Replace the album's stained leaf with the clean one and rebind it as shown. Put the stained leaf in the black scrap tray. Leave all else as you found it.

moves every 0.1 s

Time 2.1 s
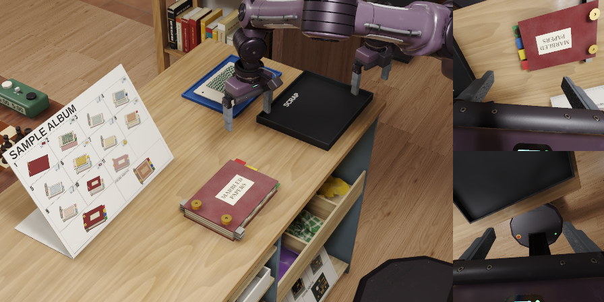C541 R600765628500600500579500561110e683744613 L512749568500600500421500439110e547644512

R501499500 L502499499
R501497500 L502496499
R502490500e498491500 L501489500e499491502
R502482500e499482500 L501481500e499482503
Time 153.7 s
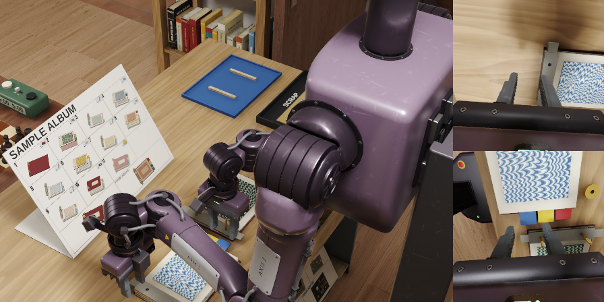C541 R497785508500600500417500556045e584728510 L450778462500600499556500583035e515727412

hold
R499499497
hold
hold
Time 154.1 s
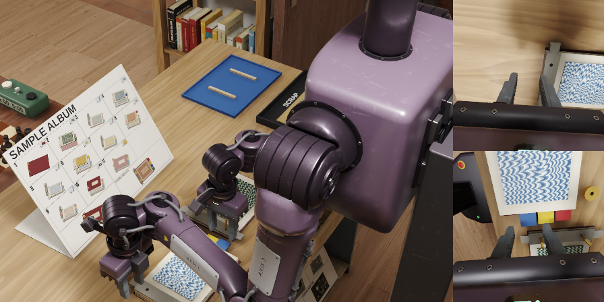C541 R497785507500600500417500556045e584728510 L449779461501600500556500583035e515727412

hold
hold
R501506500
R501512500
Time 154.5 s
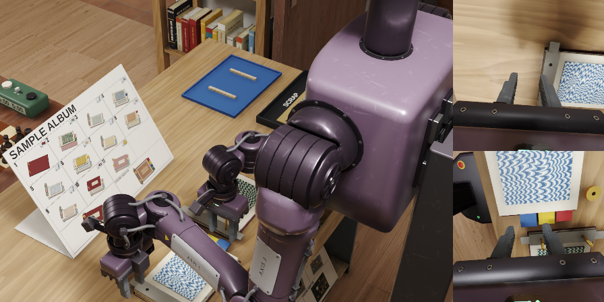C541 R497786507500600500417500556045e584728511 L450778462500600500556500583035e515727412

R501517500
R501519500
R501516501
R501511501
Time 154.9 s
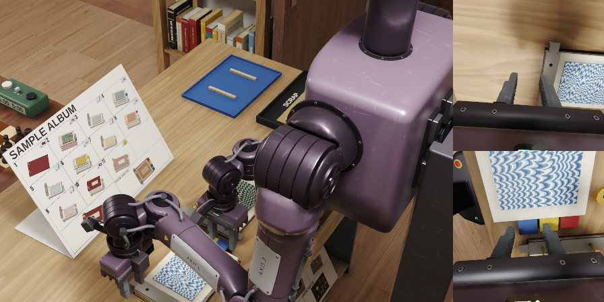C541 R497794507500600500417500556045e583728516 L450778462500600500556500583035e515727412

R501506500
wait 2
R501499500500500500460
R501499500500500500460
R501499500500500500460
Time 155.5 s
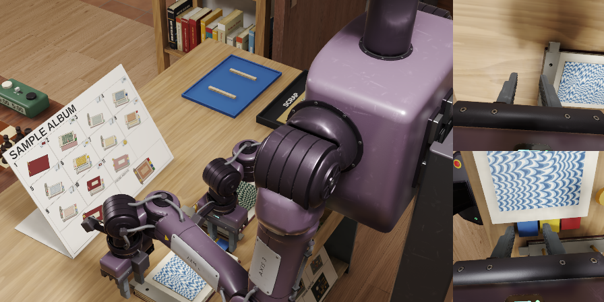C541 R497795507500600500417500556045e583728516 L450778462500600500556500583035e515727412

hold
R501500500500500500460
R501500499500500500468
hold
hold
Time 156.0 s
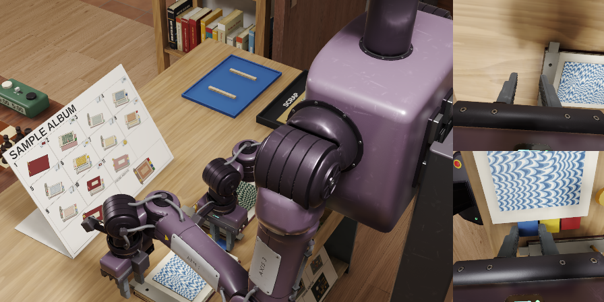C541 R497795507500600500417501556031e583728516 L450778462500600500556500583035e515727412

hold
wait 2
R501490500
R502481501
R504477507
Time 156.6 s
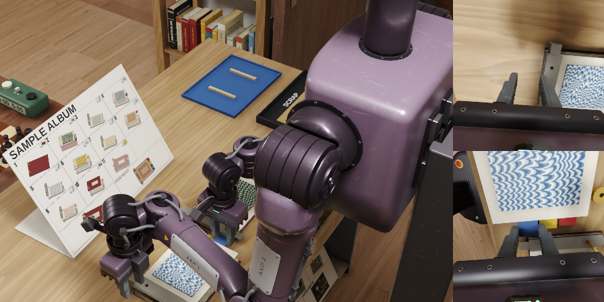C541 R497790508501600500417501556031e583728514 L450778462501600500556500583035e515727412

R507477514
R511485522
R513495528
R514500531
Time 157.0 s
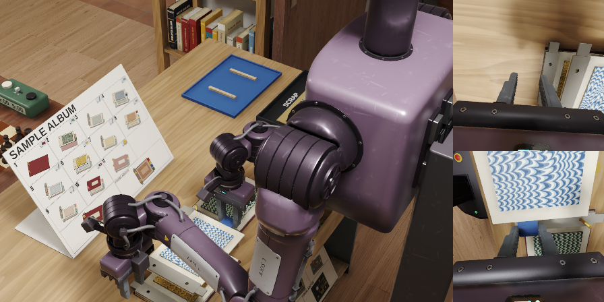C541 R501785516501600500417501556031e587728510 L450778462501600500556500583035e515727412

R514501530 L502499502
R514500530500500501500 L506499507
R514500530 L511499513
R514501529 L517499522
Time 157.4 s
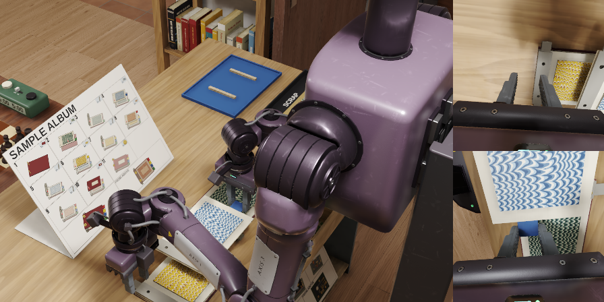C541 R506786530500600500417500556031e590728509 L452778465500600500556500583035e515727412

R513500529 L521499530
R514500530 L525500536
R514500530 L528500540
R513500530 L530499541
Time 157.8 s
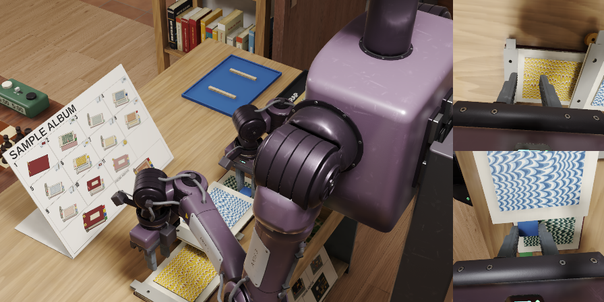C541 R513786545500600500417500556031e590728508 L464779483500600499556501583035e513727416

R513500529 L530498541
R513500529 L529499540
R513500529 L528499539
R514500529 L525499535
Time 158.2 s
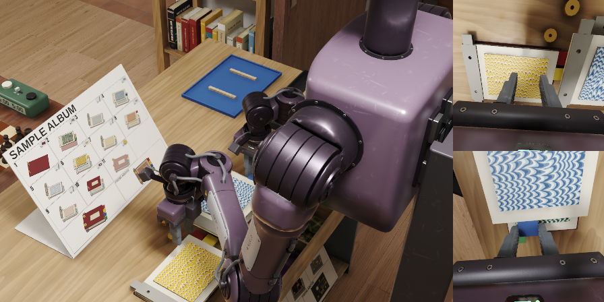C541 R518787558500600500417500555031e588728510 L476778500500600499556501583035e511727426

R513500528 L521499530
R511500523 L516499521
R508500515 L512499513
R504498507 L506499506
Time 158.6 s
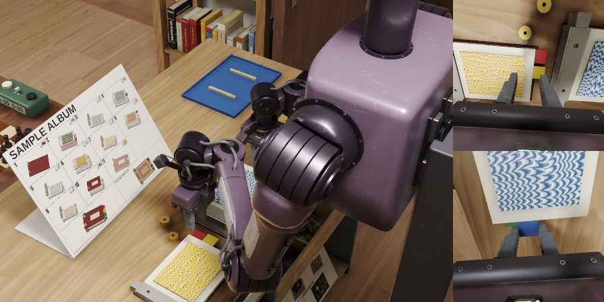C541 R522787567500600500417500556031e586728512 L482778509500600499556501583035e512726434

R501498501
hold
hold
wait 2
L500499498
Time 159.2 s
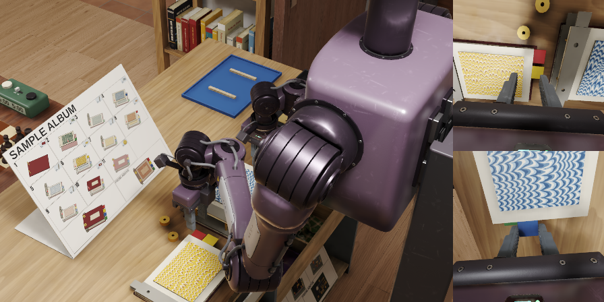C541 R522787567500600500417500556031e586728513 L482779510500600499556500583035e512726434

R500499498
hold
L500500498
hold
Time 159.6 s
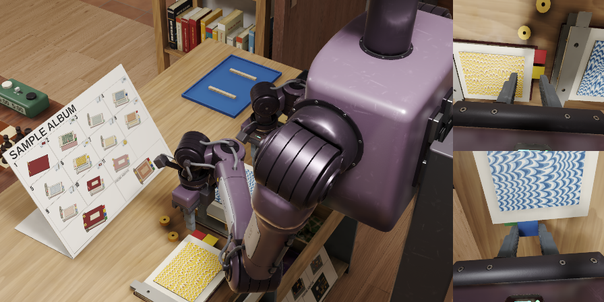C541 R522787567500600500417500556031e586728513 L482779509500600499556500583035e512726434

hold
R500499500
R500500502
R501502501
R501503499
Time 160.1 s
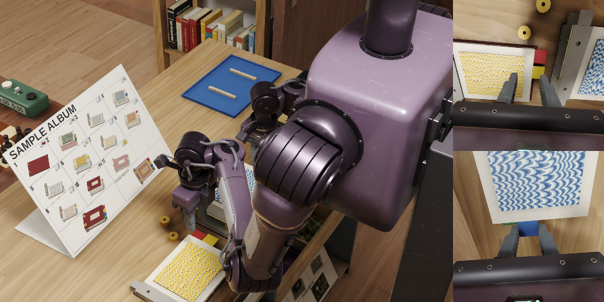C541 R522787568500600500417500556031e586728514 L482779509500600499556500583035e512726434

R501504499
R500504499
R500502499
L500499499
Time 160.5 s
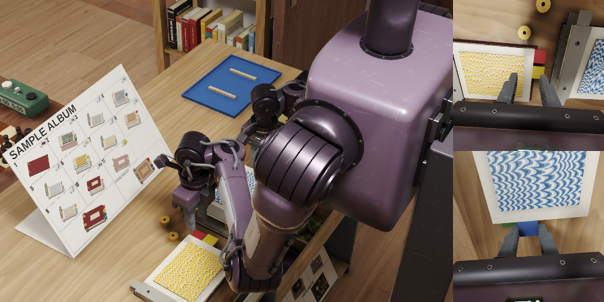C541 R522789568500600499417500555031e586728514 L482779509500600499556500583035e512726434

hold
hold
R501497499
R501494499
R501493499
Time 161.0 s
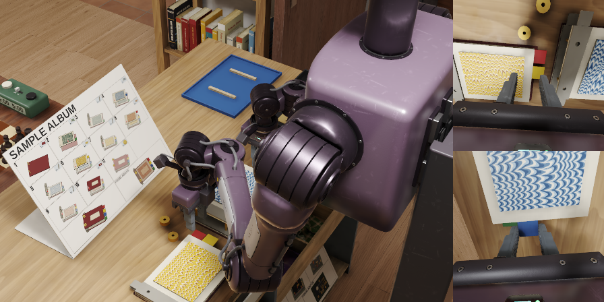C541 R522788568500600500417500556031e587728514 L482779509500600499556500583035e512726434

R500494499
R500496499
hold
hold
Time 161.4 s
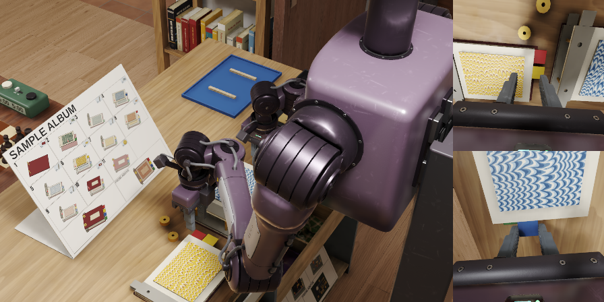C541 R522787568500600500417500556031e586728513 L481779509500600499556500583035e512726434

R499500497
R498501496
R499502497
R500503499
